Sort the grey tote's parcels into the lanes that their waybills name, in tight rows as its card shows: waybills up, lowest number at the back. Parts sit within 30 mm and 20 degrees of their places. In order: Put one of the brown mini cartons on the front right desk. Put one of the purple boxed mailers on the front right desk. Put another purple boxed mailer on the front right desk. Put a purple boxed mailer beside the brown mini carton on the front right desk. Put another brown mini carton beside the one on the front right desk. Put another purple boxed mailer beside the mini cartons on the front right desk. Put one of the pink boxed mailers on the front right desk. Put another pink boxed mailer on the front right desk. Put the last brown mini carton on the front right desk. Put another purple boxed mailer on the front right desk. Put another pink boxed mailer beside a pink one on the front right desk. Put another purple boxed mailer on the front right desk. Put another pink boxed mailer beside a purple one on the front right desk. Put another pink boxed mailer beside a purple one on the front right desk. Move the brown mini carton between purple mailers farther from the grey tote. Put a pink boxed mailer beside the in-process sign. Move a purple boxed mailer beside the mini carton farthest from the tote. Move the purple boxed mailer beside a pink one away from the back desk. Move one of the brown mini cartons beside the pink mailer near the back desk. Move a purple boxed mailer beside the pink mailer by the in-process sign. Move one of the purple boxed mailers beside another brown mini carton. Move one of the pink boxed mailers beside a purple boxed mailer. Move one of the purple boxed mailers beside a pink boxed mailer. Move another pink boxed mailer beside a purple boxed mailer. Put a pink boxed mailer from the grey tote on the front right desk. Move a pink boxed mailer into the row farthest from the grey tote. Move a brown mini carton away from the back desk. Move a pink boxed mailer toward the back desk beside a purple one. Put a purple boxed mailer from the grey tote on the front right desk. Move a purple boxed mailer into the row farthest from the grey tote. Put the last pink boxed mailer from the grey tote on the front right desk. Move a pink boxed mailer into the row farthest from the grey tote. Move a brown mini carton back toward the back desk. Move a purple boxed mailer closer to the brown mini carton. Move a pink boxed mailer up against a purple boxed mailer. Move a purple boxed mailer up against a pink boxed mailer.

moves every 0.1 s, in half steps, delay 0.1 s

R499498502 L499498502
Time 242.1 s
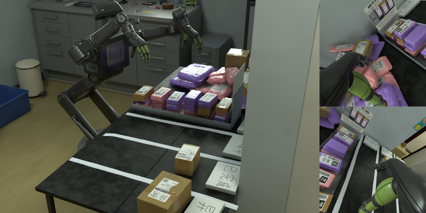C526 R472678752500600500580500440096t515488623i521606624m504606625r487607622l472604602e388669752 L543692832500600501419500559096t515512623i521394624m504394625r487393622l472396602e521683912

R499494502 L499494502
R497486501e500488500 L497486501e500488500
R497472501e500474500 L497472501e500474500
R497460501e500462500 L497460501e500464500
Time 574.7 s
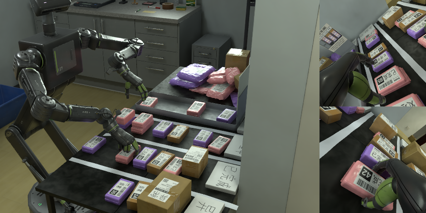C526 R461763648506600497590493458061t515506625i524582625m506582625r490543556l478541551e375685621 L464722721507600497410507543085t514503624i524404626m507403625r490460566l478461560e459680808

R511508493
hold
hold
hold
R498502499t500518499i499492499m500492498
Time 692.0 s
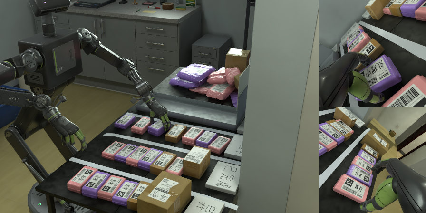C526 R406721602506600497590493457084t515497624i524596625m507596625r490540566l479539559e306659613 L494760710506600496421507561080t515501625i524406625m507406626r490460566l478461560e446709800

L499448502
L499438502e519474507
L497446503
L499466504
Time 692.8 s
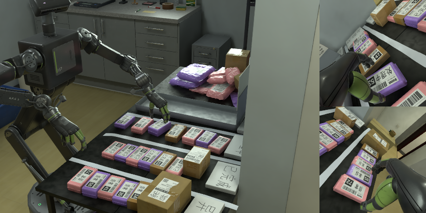C526 R406721602506600497590493457084t515497624i524596625m507596625r490540566l479539559e306659613 L494748710506600496421508561079t515500625i524406625m507406626r490460566l478461560e449704801

L508542494
L506550496
L502544501
L499526502
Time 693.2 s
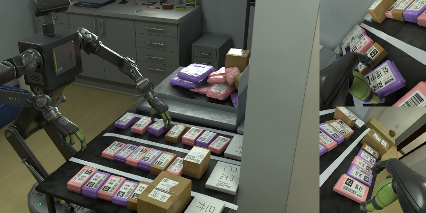C526 R406721601506600497590493457084t515497624i524596625m507596625r490540566l479539559e306659613 L495757709506600496421507561079t515500625i524406625m507406626r490460566l478461560e447707799

hold
hold
L499498504t500498500i500505500m500504500
hold
Li500505500m500505500
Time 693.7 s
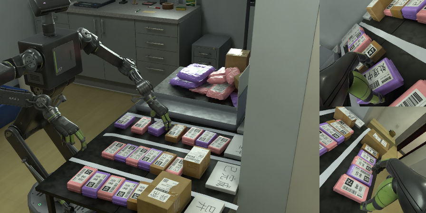C526 R406721602506600497590493457084t515497624i524596625m507596625r490540566l479539559e306659613 L495758709506600496421508561076t515500625i524409625m507408626r490460566l478461560e447708799

Lt500498500i500505500m500505500
Li500505500m500505500
Lt500498500i500505500m500505500
Lt500498500i500505500m500505500
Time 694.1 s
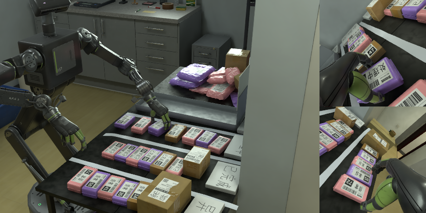C526 R406721602506600497590493457084t515497624i524596625m507596625r490540566l479539559e306659613 L495758709506600496421508561068t515498625i524415625m507415626r490460566l478461560e447708799

Lt500503500i500499500m500505500
L499498502t500495500i500502500m500503499l500500499
Lt501480500i499508500m500507498r500500498l501500497
Lt502466498i499515499m499512497r500500497
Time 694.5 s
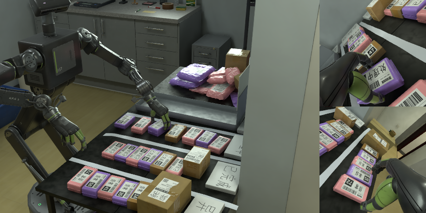C526 R406721602506600497590493457084t515497624i524596625m507596625r490540566l479539559e306659613 L495758709506600496421508561066t515498625i524416625m507416625r490460566l479461559e447708799

Lt502466496i499516498m499515496
Lt502466496i499518498m499517496r500500497l501500497
Lr500500497
L499494502
L498474499500496500500t501466496r500500497l500500498
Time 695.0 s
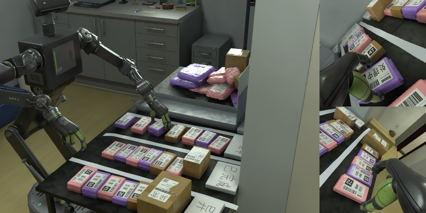C526 R406721602506600497590493457084t515497624i524596625m507596625r490540566l479539559e306659613 L495758709506600496421508561064t515496625i524417626m506417625r491460561l479461555e447708799

L496452499500488500500
L491446495500478500500r500500497l500500498
L489458494500472500500
L491494495500476500500
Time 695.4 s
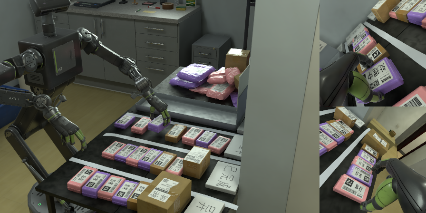C526 R406721602506600497590493457084t515497624i524596625m507596625r490540566l479539559e306659613 L494750708507600496415507552064t515496625i524417626m506417625r491460558l479461553e448708796

L494526498500486500500r499499499l500499499
L497526503500494500500
hold
L499498502m500516497r500498499l500499499
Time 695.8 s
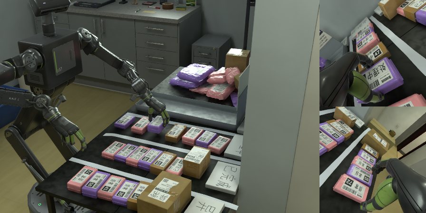C526 R406721602506600497590493457084t515497624i524596625m507596625r490540566l479539559e306659613 L493753707507600497410508543064t515496625i524417626m506417625r490460557l479460552e446710794

L499498502
L502500501
L510514497
L520524492
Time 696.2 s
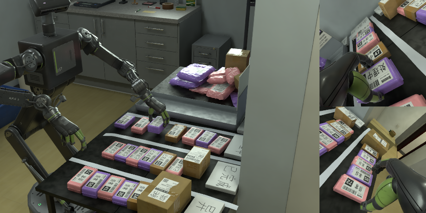C526 R406721602506600497590493457084t515497624i524596625m507596625r490540566l479539559e306659613 L494754707507600497410508543064t515496625i524417626m506417625r490458556l478459551e446710793

L530518487
L538506483e512488470
L535506485
L527510488
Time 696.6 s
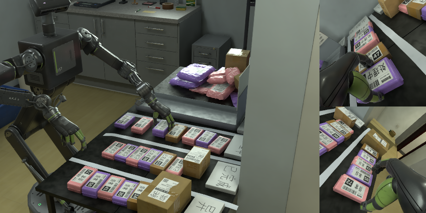C526 R406721601506600497590493457084t515497624i524596625m507596625r490540566l479539559e306659613 L502758703507600497410507544064t515496625i524417626m506417625r490458556l478459551e448709788

L515508494
hold
hold
hold
L499500504t501474498i499513499m500512498r500499499
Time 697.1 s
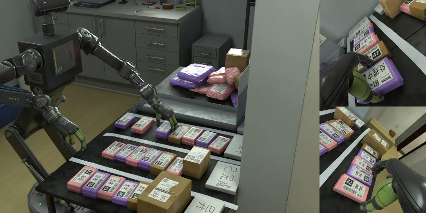C526 R406721602506600497590493457084t515497624i524596625m507596625r490540566l479539559e306659613 L504758702507600497410508544064t515496625i524417626m506417625r490458556l478459551e448709786

L499498504t500491501i500504500m500504500r500499500
L499496504t500501500i500499500m500499500r500501500
L497492503t500503500i500497500m500497500r500501500
L497472503t500504500i500495500m500495500
L494450504t500508500i500487500m500487500r500501504l500500503
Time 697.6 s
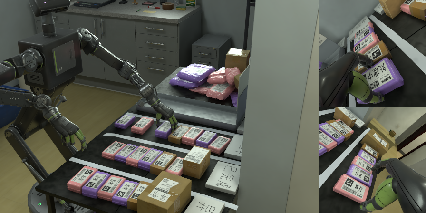C526 R406721601506600497590493457084t515497624i524596625m507596625r490540566l479539559e306659613 L503756702507600497410508543071t514500625i524414626m507414626r490458556l478459551e448708786

L469444515t500506500i500489500m500489500l500501503
L441454530t501500500i500494500m500493500r500501508l500502506
L420474540l500501503e489506556
L413490544l500500503e485508556
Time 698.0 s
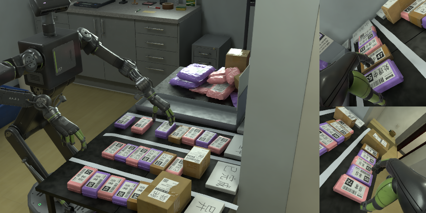C526 R406721601506600497590493457084t515497624i524596625m507596625r490540566l479539559e306659613 L495747706507600497410508543086t515504625i524404626m507403626r490460562l478461556e448708795

L411502543499502502500r500500502l501500502
L414510540
L429520535l500500502
L446522528502502501500
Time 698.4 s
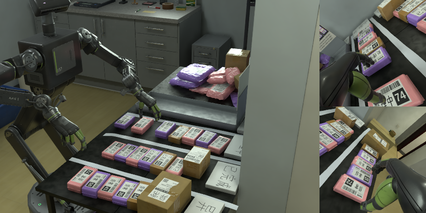C526 R406721602506600497590493457084t515497624i524596625m507596625r490540566l479539559e306659613 L475749715507600496411508544084t515503625i524404626m507403626r490460566l479461558e442711805

L469514517l500500501
L489506507
hold
hold
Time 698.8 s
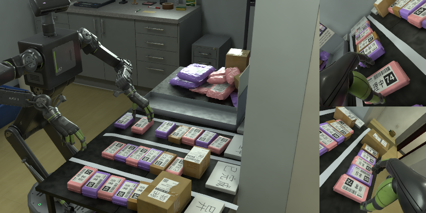C526 R406721601506600497590493457084t515497624i524596625m507596625r490540566l479539559e306659613 L471751717507600497411508545084t515503625i524404626m507403626r490460566l479461559e441712807

L499518502
L499538502
L499546502
L501540503
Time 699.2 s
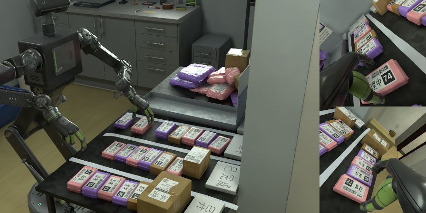C526 R406721601506600497590493457084t515497624i524596625m507596625r490540566l479539559e306659613 L471757717507600497411507545084t515503625i524404626m507403626r490460566l479461559e439714807

L501524504
hold
L499498502
hold
